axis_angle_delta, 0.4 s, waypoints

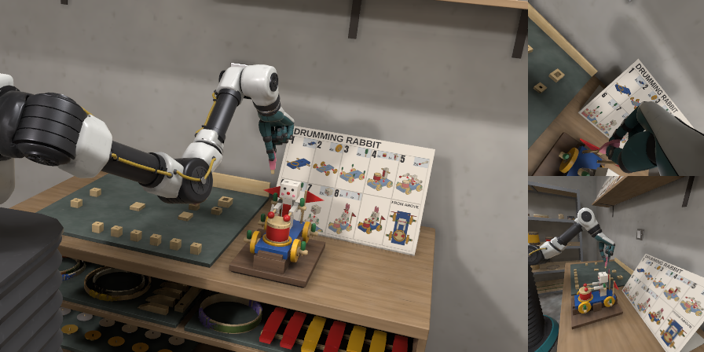R 593 -481 251, -7 -16 -98, 99 -15 -4, 0, tips 15 38 124, 16 54 126, 7 45 63, -10 42 56, -22 42 51. Base. Camera -881 -676 690, 94 13 -32, 17 -98 9

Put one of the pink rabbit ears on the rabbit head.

position: -3.3 -4.2 0.3; rotation: -0.47 0.88 0.07 3.4; gripper: 0.0; thumb: 0.1 1.0 -0.3; index: 0.1 -1.0 -0.3; middle: 0.0 0.0 0.0; ring: 0.0 -0.1 0.1; little: 0.0 0.0 0.0
base: 0.0 0.0 0.0
